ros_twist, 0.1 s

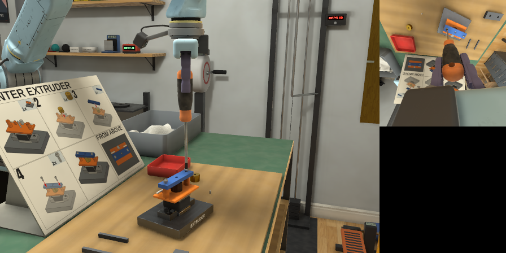R 665 -176 280, 0 1 -100, 33 -94 -1, 31. Base. Camera 907 -843 361, -32 92 -23, 94 33 0

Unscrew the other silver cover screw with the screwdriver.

twist: {linear: {x: -0.027, y: -0.022, z: 0.000}, angular: {x: 0.01, y: -0.02, z: 2.00}}
gripper: {position: 0.000}
cmd_vel: {linear: {x: 0.000, y: 0.000}, angular: {z: 0.00}}
